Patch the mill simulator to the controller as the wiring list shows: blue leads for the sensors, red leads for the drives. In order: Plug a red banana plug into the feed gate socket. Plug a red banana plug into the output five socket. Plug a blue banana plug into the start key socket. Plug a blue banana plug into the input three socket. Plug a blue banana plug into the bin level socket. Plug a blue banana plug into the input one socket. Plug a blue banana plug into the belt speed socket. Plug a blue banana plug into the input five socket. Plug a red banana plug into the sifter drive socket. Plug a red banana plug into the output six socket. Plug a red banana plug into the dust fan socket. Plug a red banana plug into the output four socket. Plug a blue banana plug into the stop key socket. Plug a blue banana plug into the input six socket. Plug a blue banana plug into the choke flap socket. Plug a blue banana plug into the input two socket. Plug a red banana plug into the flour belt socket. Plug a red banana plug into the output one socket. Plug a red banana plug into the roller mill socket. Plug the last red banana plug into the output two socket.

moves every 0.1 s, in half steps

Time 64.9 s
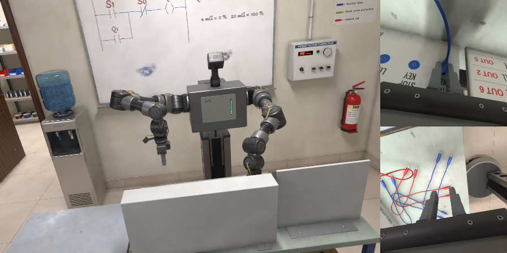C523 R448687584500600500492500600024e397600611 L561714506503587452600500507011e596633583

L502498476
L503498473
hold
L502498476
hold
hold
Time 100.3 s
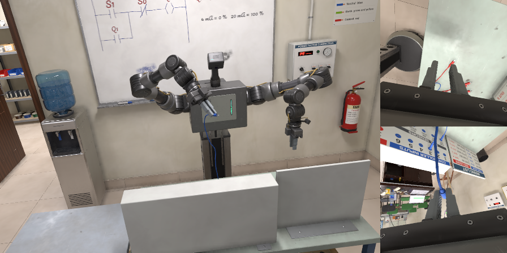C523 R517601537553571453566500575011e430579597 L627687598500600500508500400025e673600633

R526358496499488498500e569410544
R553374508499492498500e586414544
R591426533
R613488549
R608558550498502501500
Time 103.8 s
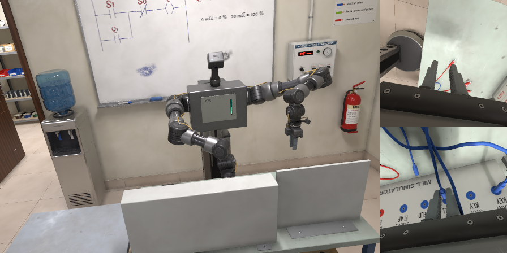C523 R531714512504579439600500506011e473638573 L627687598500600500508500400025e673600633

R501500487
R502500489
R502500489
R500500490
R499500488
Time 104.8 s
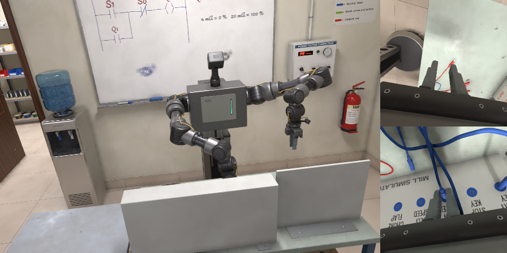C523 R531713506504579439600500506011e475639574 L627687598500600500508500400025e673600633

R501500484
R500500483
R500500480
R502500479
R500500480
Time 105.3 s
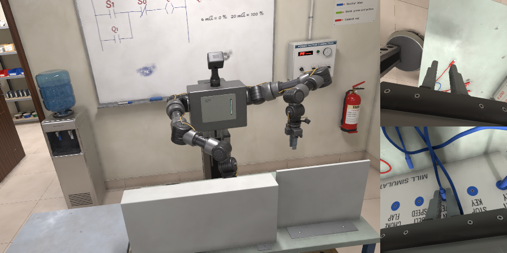C523 R531713505504579439600500506011e477639574 L627687598500600500508500400025e673600633

hold
hold
R499500496
R500500503
R499500506
hold
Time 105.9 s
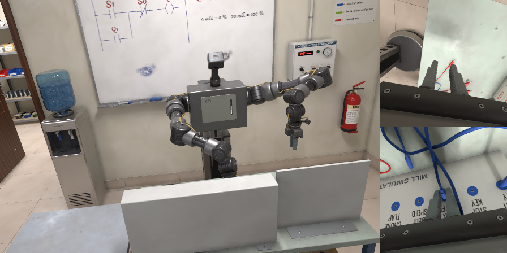C523 R531714505504578438600500506011e476639574 L627687598500600500508500400025e673600633

hold
R500498503500500500500
hold
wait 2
R500498503500500500513
hold
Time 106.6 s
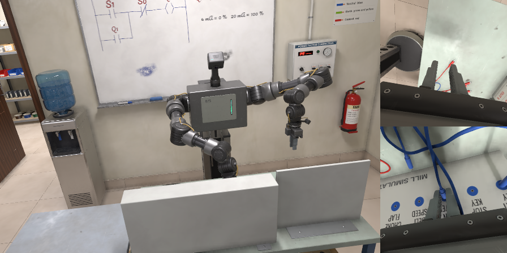C523 R531714505504578438600500506011e475639574 L627687598500600500508500400025e673600633

hold
hold
R498498501
R496482518
R491460541503500500500
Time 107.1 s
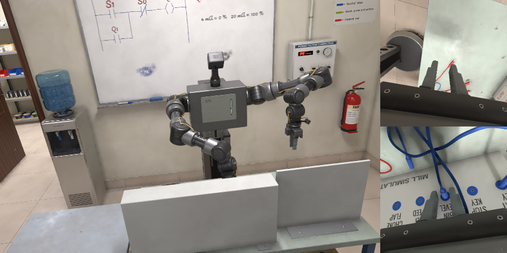C523 R531713506504578438600500506024e474639574 L627687598500600500508500400025e673600633

R475430558503500500503
R456410562504500499500e439438495
R433438574516502501500
R420490591532502504500e434456504
R440538611550500503500e462464503
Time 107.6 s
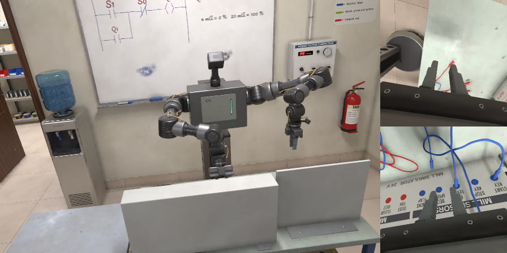C523 R520699523504584446600500506027e460628573 L627687598500600500508500400025e673600633

R477554621557500503500e501462502
R502542615547500503500
R507520594530500503500e506532498
R502504558e493552498 Le501504502
Re494536499
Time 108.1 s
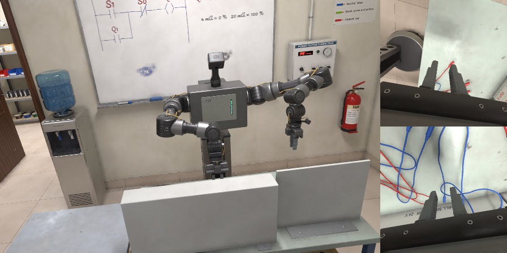C523 R517707547502596474600500506027e458629573 L628687598500600500508500400025e673600633

hold
hold
hold
hold
R499512496503482500500e493496500
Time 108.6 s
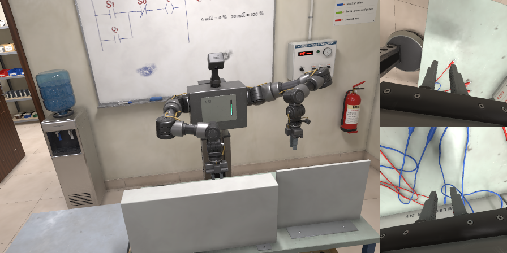C523 R517707547502597474600500506027e458629573 L628687598500600500508500400025e673600634

R499522488506460501500
R498528484510434503500
R501528487510420503500
R501524487508410504500
R502524489506406505500
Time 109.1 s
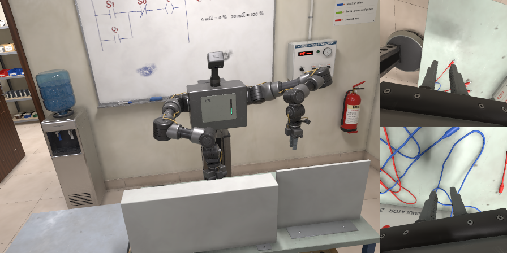C523 R517713544511598484583500556027e454631574 L627687598500600500508500400025e673600633

R502522489504404502500
R502522489500404500500e500494497
R501518487498406494500
R499516486497406490500
R501510484498406484500
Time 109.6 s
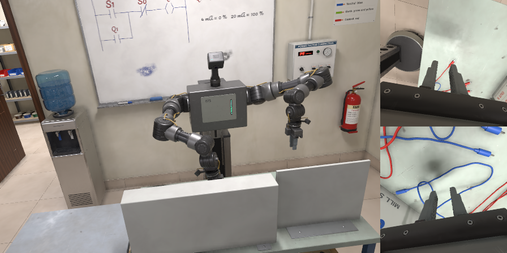C523 R518718541520598498517499599027e454631574 L627687598500600500508500400025e673600633

R503510483500406480500
R505512486504408475500
R504518492508410474500
R500524500511412477500e584506496
R498524501511414482500e618512503
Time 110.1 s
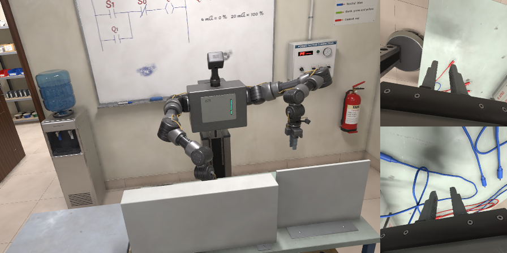C523 R518722539531592523442499582027e464633573 L627687598500600500508500400025e673600633

R498520501511426487500
R498516501509442491500
R498508501505466496500
R497504502502486499500
hold
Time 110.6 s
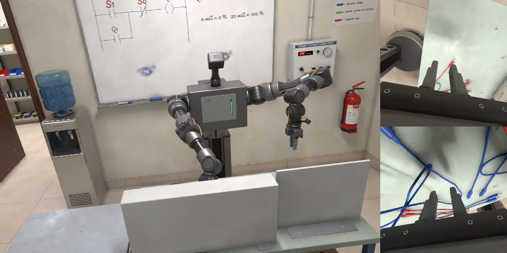C523 R518725539524588541414500551027e485638575 L628687598500600500508500400025e673600633

hold
hold
hold
hold
R502500499
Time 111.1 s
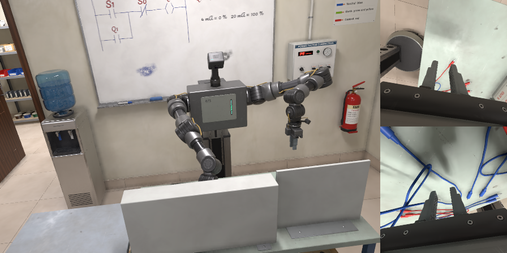C523 R518725539524588540414500551027e485638575 L628687598500600500508500400025e673600633

hold
R501500502
hold
hold
hold
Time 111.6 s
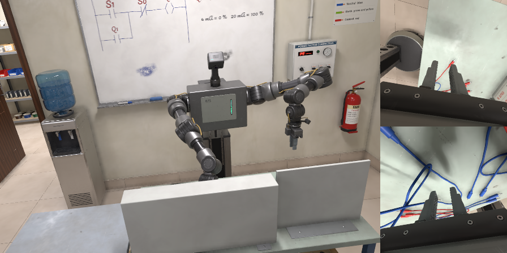C523 R518725539524588540414500551027e485638575 L627687598500600500508500400025e673600633

R501508502500500500493
R502518503
R503532508
R503540508
R503540508
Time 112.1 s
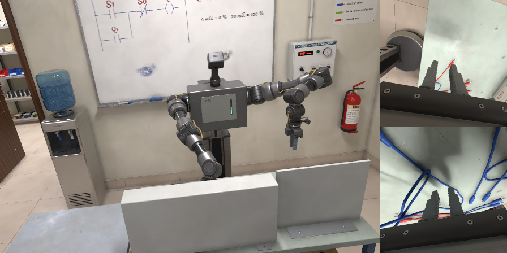C523 R518732540524588541414500551020e486642575 L627687598500600500508500400025e673600633

R501532504
R500520503
R500512500
R500506500
hold
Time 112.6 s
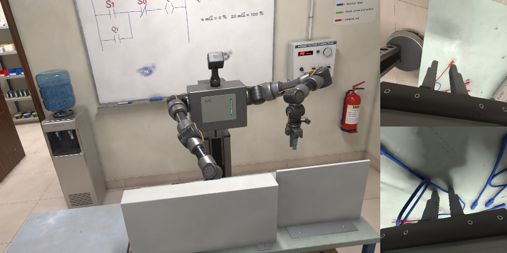C523 R519736541524588540414500551020e487646576 L627687598500600500508500400025e673600633

R500500500
R500500500500500500493
hold
hold
R500500500500500500494
R500500500500500500495
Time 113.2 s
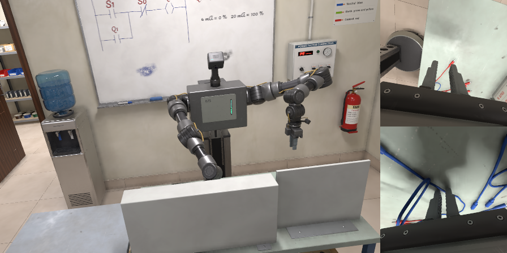C523 R519736540524588540414500551006e487646576 L627687598500600500508500400025e673600633

hold
R500500500500500500497
hold
hold
hold
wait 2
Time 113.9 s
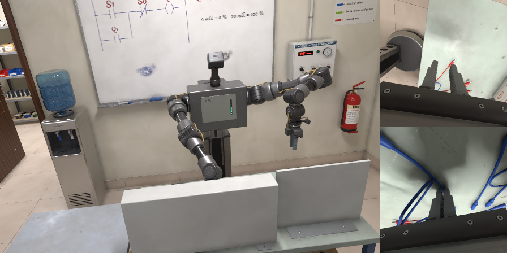C523 R519736540524588540414500551003e487646576 L627687598500600500508500400025e673600633

R501494504
R500486510
R501474519
R501466529
R503466545
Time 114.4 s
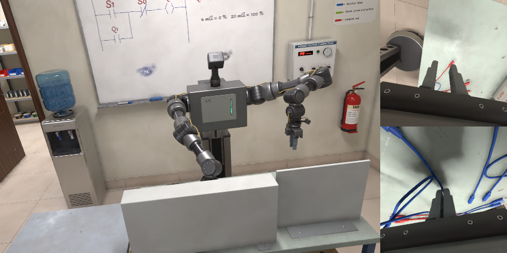C523 R519731545524589540414500551003e482640575 L627687598500600500508500400025e673600633

R504472559
R506482570
R507490577
R507494581
R507496581
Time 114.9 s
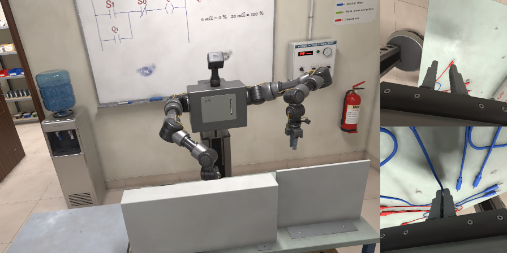C523 R521728563524589540414500551003e465633573 L627687598500600500508500400025e673600633

R507496581
R508496583
R508496583
R508498579
R507506571e486508501
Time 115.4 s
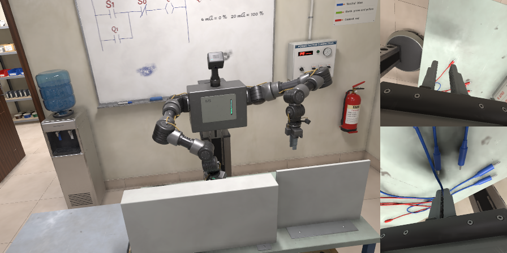C523 R523727582524589540414500551003e455635574 L627687598500600500508500400025e673600633

R506514560
R505526544
R503532528
R501530514
R500520507500500500521
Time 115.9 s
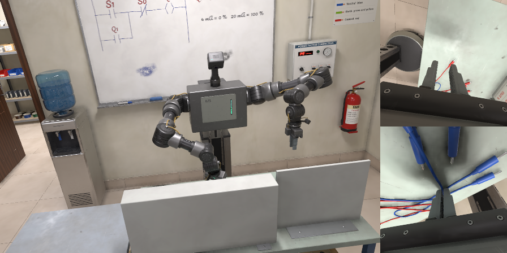C523 R524733590524588540414500551003e454640574 L627687598500600500508500400025e673600633

R500510503
hold
R500500500
R500498500
R500490500
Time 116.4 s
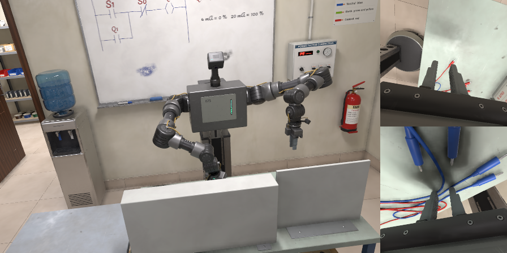C523 R524734591524588541414500551024e454641574 L627687598500600500508500400025e673600633

R500478500
R500460500
R500450500
R500452500
R498466501
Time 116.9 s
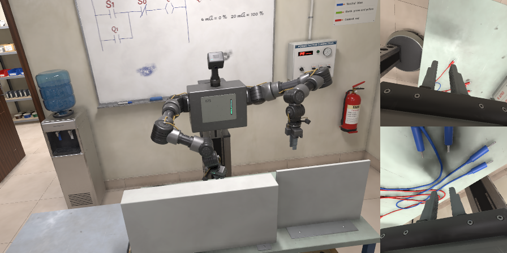C523 R524724591524588540414500551024e452635574 L627687598500600500508500400025e673600633

R500482500
hold
hold
R500484497500520500504
R502470493498544501500
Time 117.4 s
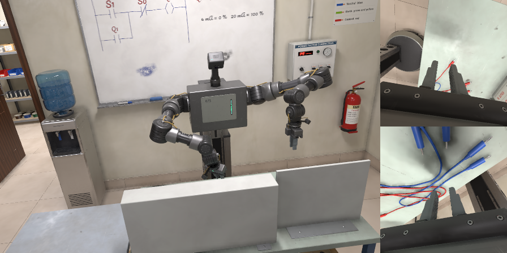C523 R524721590527588538418500558024e451634574 L628687598500600500508500400025e673600633

R503458480497568502500e437492512
R501458467495584504500e436488514
R497466452496592505500e445492513
R494480445498594504500e455498513
R488494442498596504500
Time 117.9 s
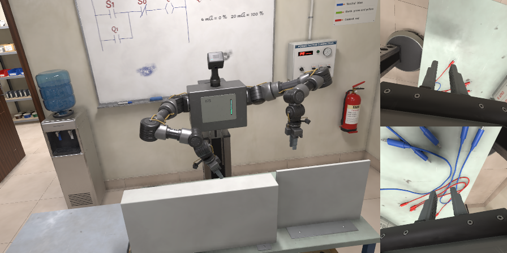C523 R523714580541591509478500597028e437632578 L627687598500600500508500400025e673600633

R480504445500596503500
R471508450500596500500
R466512453500598497500
R464518454496596495500e497512502
R467524458495596494500e514512495
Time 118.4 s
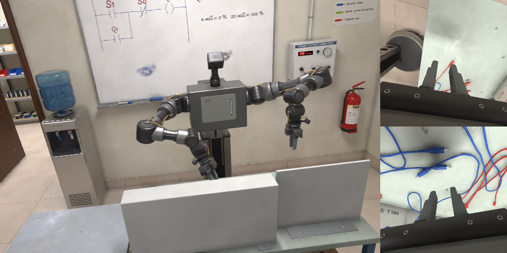C523 R516716568536590475556500583028e432635579 L627687598500600500508500400025e673600633

R468532459494594495500e532516486
R468536464494590495500e554520486
R475536469495576496500e560518484
R482532479496560498500e560514484
R489520488497534500500e543504491
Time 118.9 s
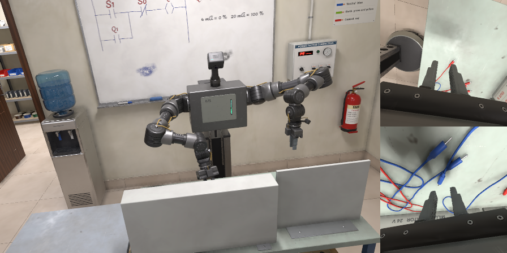C523 R510724560516587454594500533028e442639576 L627687598500600500508500400025e673600633

R495508496498514501500e521502495
hold
hold
hold
R504514492507502502497
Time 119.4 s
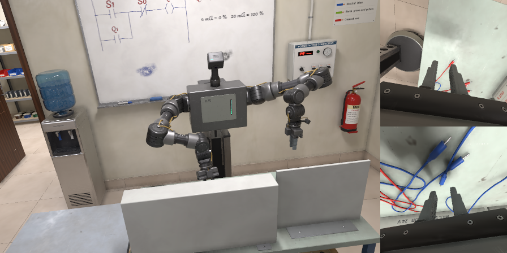C523 R509725560515587454595500530028e445640576 L627687598500600500508500400025e673600633

R505528484512506503500
R506540478515506504500
R505542479511506502500
R503538490
R500528503503502500500
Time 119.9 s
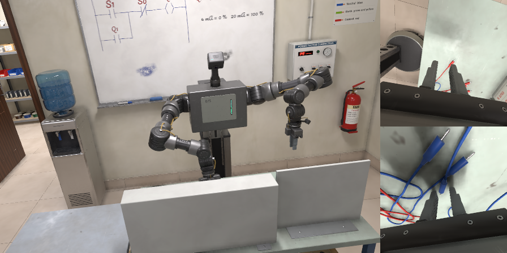C523 R511734556511592461597500526025e447645576 L627687598500600500508500400025e673600633

R501516512
R502508513
R501504512
hold
hold
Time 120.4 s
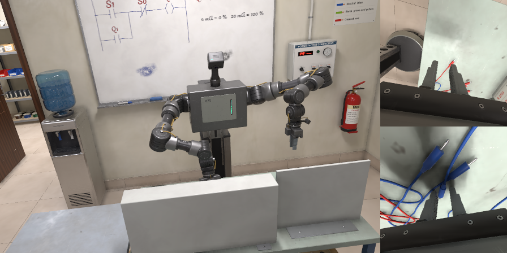C523 R511735558510592461597500526025e448647576 L627687598500600500508500400025e673600633

R500504503500500500475
hold
hold
hold
hold
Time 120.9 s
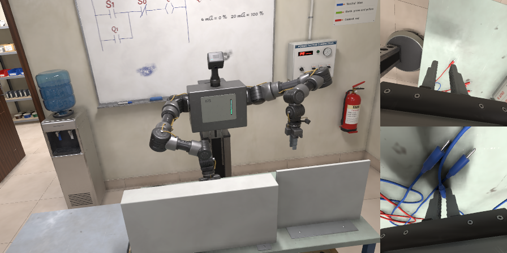C523 R510735558510591461597501526011e448647576 L627687598500600500508500400025e673600633

hold
hold
hold
hold
R513474498502498499500e511474495
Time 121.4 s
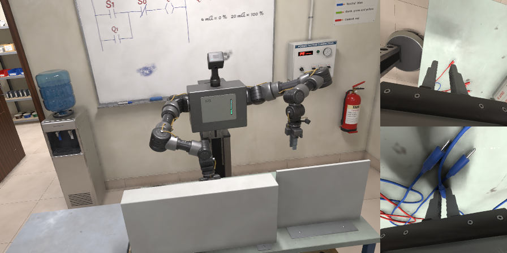C523 R511735558510591461597501526011e448647576 L627687598500600500508500400025e673600633

R529442492499498498500
R553416478499500496500
R574410469501504494500
R583406457501506492500
R579402449500508490500e554434496
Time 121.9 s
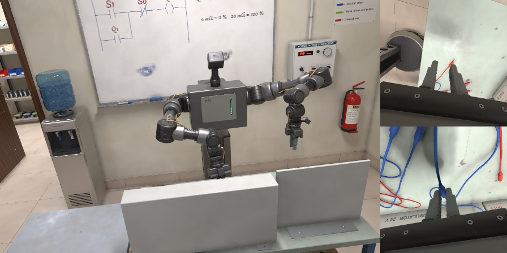C523 R526715551514591461597496524011e458634573 L628687598500600500508500400025e673600633

R574398446501510487500
R574396446499510486500
R578398451498512484500
R587402454497512485500
R594412449495512486500
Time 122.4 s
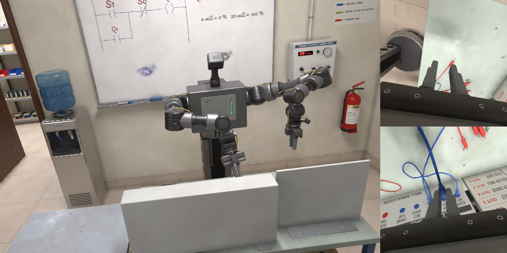C523 R546690539520589459598484514011e471620574 L627687598500600500508500400025e673600633

R593424437494510485500e575462512
R579448415492510486500
R560470399493510488500
R535494402493508490500
R517506418494506492500e537532503
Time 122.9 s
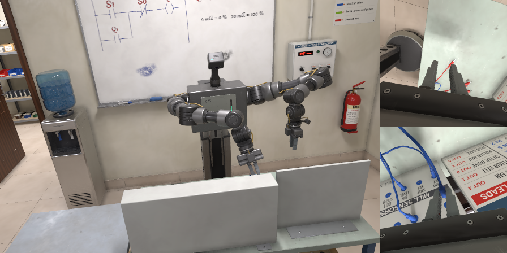C523 R561681518525585453597475508011e488616577 L628687598500600500508500400025e673600633

R503508450
hold
hold
R498502501
hold
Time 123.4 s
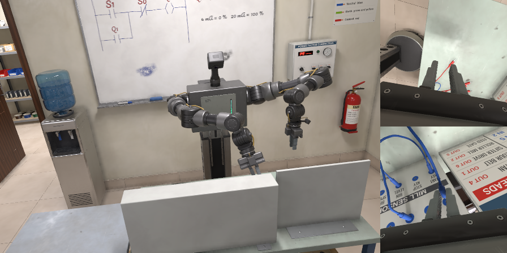C523 R561682514526584452596474507011e491620577 L627687598500600500508500400025e673600633

hold
hold
hold
hold
hold
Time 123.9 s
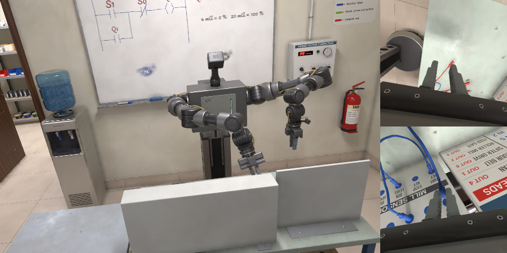C523 R562682514526584452596474507011e491620577 L627687598500600500508500400025e673600633

hold
hold
hold
hold
hold
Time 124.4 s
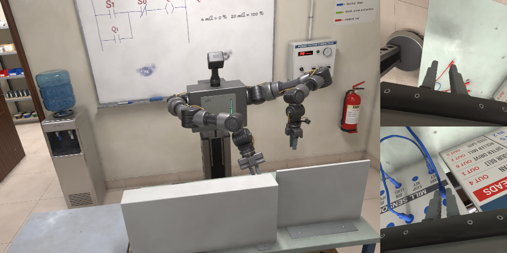C523 R562682514526584452596474507011e491620577 L627687598500600500508500400025e673600633

hold
hold
hold
hold
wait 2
R499500498
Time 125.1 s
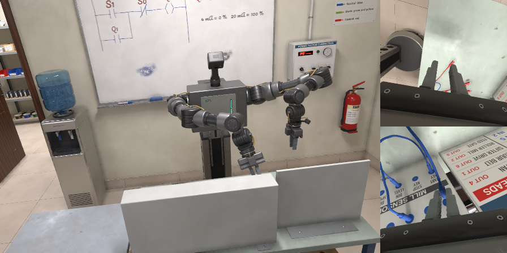C523 R562682513526584452596474507011e491620577 L627687598500600500508500400025e673600633

R501500494498500501500
R500500490497500500500
R501500487497500500500
R498500487
R501498487
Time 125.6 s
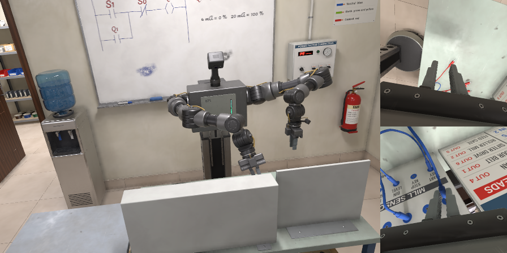C523 R562682511526583451596474507011e492620577 L627687598500600500508500400025e673600633

R501498487
R502498489
R500500490
R500500490
R499500488
